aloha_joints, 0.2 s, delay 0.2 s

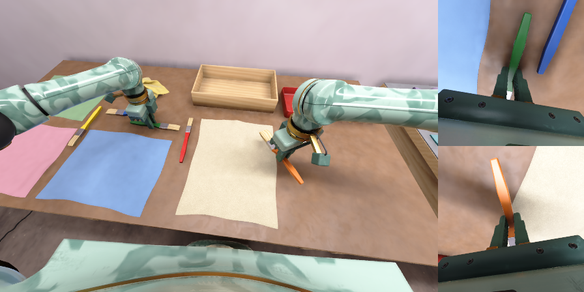R joints 96 46 -97 124 113 -102 84, 409 -173 67, -1 -1 -100, -44 90 -1, 12. L joints 83 46 -83 85 108 -100 -24, 553 287 13, -1 1 -100, 100 -8 -1, 12. Torso joints 259. Base. Camera 169 4 479, 54 3 -84, 6 -100 0
[1.441, 0.797, -1.448, 1.488, 1.892, -1.752, -0.423, 0.11, 1.674, 0.798, -1.685, 2.162, 1.971, -1.773, 1.467, 0.11, 0.259, 0.000, 0.000, 0.000]

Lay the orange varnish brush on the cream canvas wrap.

[1.440, 0.797, -1.448, 1.486, 1.891, -1.751, -0.424, 0.08, 1.654, 0.682, -1.645, 2.060, 1.992, -1.800, 1.201, 0.08, 0.259, 0.000, 0.000, 0.000]
